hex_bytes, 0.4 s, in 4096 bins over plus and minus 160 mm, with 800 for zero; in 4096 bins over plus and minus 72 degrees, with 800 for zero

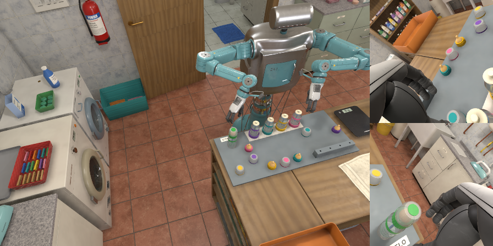R 189 994 845, 0 100 0, -76 0 -65, 48, tips 15 15 124, 21 78 126, 4 78 126. L 603 994 904, 0 100 0, 21 0 98, 48, tips 15 -16 125, 22 -78 125, 4 -78 125. Base. Camera 2063, -7 76 64, 100 9 0

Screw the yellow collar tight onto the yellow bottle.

80080080080080080080D80080080080080080080080080080080080080080080081680080080080080080080080080068C47E8B2
